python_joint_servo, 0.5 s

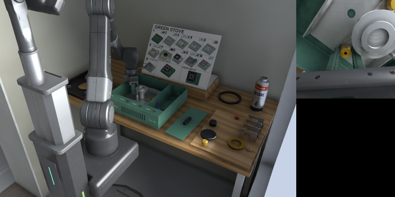R joints -24 33 104 1 43 68, 454 106 41, 0 1 -100, -70 -72 0, 24. Torso joints 374. Base. Camera -581 -654 829, 71 45 -55, 53 -85 -1
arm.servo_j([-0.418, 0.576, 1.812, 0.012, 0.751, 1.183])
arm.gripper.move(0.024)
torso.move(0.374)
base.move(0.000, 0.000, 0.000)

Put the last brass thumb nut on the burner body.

arm.servo_j([-0.424, 0.580, 1.814, -0.001, 0.747, 1.591])
arm.gripper.move(0.015)
